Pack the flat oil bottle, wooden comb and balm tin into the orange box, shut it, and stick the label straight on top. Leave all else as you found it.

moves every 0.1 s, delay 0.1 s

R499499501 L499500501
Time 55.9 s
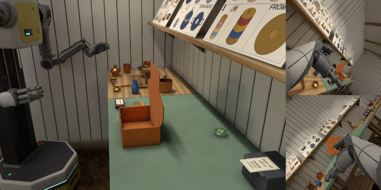C521 R379588508575492566564485425104t509490633i525612635m507613635r489613631e250570524 L425567657502500400407537499104t509510633i525388635m507387635r489387631e318601715

B501497501
B503489503
R500500499 L500499499 B506479505
B508469508
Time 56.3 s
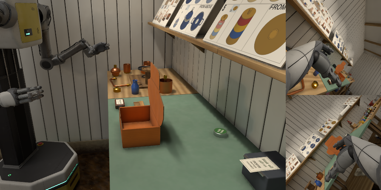C521 R380587505574492567565484426104t509490633i525612635m507613635r489613631e252570519 L426567655503500400407537498104t509510633i525388635m507387635r489387631e317601711

B511460510
B514452512
B516445514
B517440516
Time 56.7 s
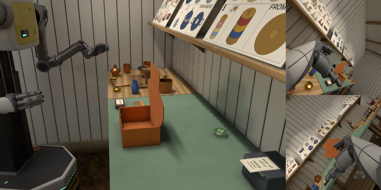C521 R388588486572492569568485428104t509490633i525612635m507613635r489613631e259570496 L428567637506500400407537494104t509510633i525388635m507387635r489387631e318601690

B518436517
B518435517
B518436516
B518439515
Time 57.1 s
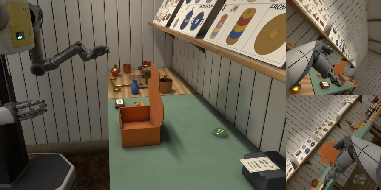C521 R399588461568492573571485431104t509490633i525612635m507613635r489613631e270570466 L431567614511501401408537490104t509510633i525388635m507387635r489387631e319601662

B517443515
B514448514
B512456512
B510464509
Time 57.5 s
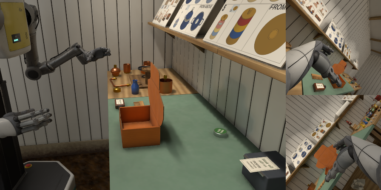C521 R409588442565492576574485435104t509490633i525612635m507613635r489613631e280570441 L435567596515501401408537486104t509510633i525388635m507387635r489387631e321601640

B507474506
B504485504
B502493502
B504493502
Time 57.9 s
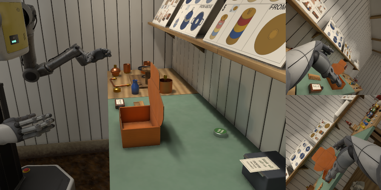C521 R413588436564492576575485436104t509490633i525612635m507613635r489613631e283570433 L437567590517500401408537485104t509510633i525388635m507387635r489387631e321601632

B508487504
B513477506
B517468508
B522460510
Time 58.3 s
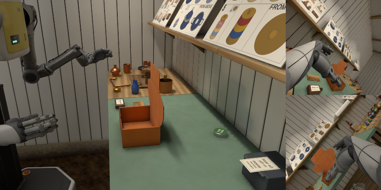C521 R420587429563492577576485437104t509490633i525612635m507613635r489613631e290570423 L441567584518500402409537483104t509510633i525388635m507387635r489387631e325601623

B525454512
B528449514
B531445515
B533442516
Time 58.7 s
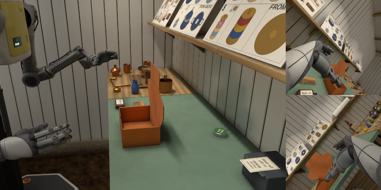C521 R437588411560492580578485440104t509490633i525612635m507613635r489613631e308570400 L451567567522500402410537480104t509510633i525388635m507387635r489387631e334601601

B533440516
B533441516
B532443515
B530446514
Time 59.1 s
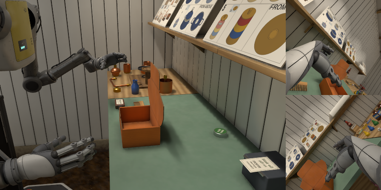C521 R458588391556492583581485444104t509490633i525612635m507613635r489613631e329570375 L465567547527501404411537475104t509510633i525388635m507387635r489387631e346601577

B528450513
B524456512
B520463510
B516470508
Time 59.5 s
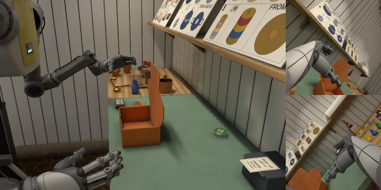C521 R474588377553492585583485447104t509490633i525612635m507613635r489613631e346570356 L476567533530501405411537472104t509510633i525388635m507387635r489387631e356601559

B512479506
B507488503
hold
hold
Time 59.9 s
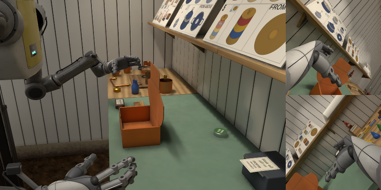C521 R480588373552492585584485448104t509490633i525612635m507613635r489613631e352570350 L480567529531501405412537471104t509510633i525388635m507387635r489387631e359601553

hold
hold
hold
hold
